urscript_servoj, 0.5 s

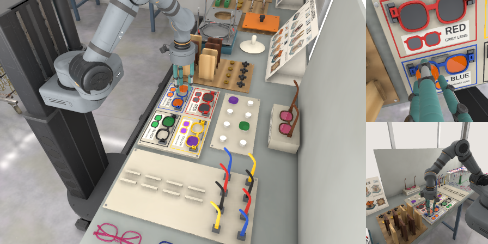R joints 34 -91 35 106 -13 45 16, 394 220 41, 1 0 -100, 50 -87 1, 45. Torso joints 728. Camera 657 -666 768, -20 67 -72, 96 28 0
servoj([0.5984, -1.5938, 0.6111, 1.8440, -0.2260, 0.7911, 0.2848])
rq_move(165)
set_torso([0.728])

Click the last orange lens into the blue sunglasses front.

servoj([0.5978, -1.5980, 0.6087, 1.8504, -0.2167, 0.7922, 0.2810])
rq_move(170)
